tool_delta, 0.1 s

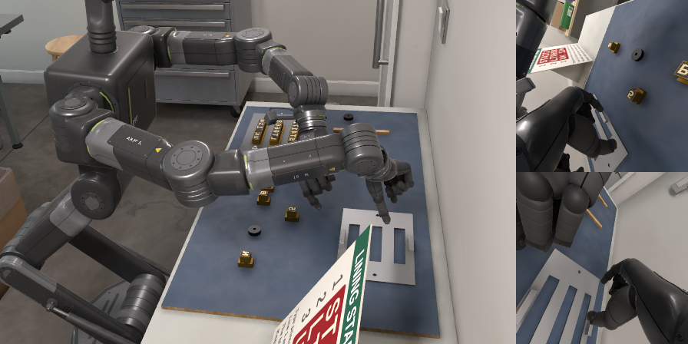R 238 714 938, 28 95 -12, 39 0 92, 36, tips 15 11 125, 15 82 125, 7 44 75, -10 40 66, -21 39 60. L 105 715 991, 39 91 -17, 39 0 92, 36, tips 15 -11 125, 16 -82 126, 6 -43 74, -10 -40 66, -21 -39 59. Base. Camera 1670, -2 55 84, 100 5 0

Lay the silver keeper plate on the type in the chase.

R500497501500500500500t500500500i500500500m500500500r500500500l500500500 L499497501500500500500t500500500i500500500m500500500r500500500l500500500 B497459525
